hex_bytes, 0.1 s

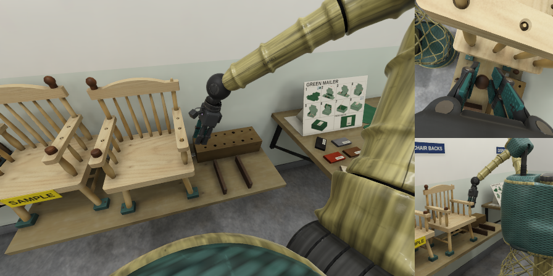R -29 458 494, -30 95 -7, -24 -1 97, 29. Base. Head -24 43. Camera 779, 0 68 73, 100 0 0

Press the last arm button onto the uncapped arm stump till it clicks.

8877EA6E7800800800D3F800800800800800
